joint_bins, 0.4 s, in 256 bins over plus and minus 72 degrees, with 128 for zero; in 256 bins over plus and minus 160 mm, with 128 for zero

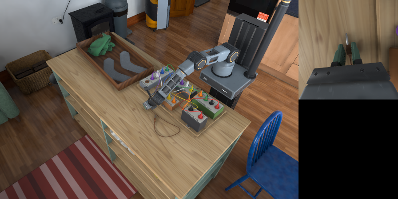R joints 7 72 55 -41 56 -73, 655 -179 24, 1 -55 -83, -100 -2 0, 20. Torso joints 570. Base. Camera 1293 562 1171, -45 -50 -74, -75 66 1

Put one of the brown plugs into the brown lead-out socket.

119 137 124 93 146 156 54 128 128 128 128
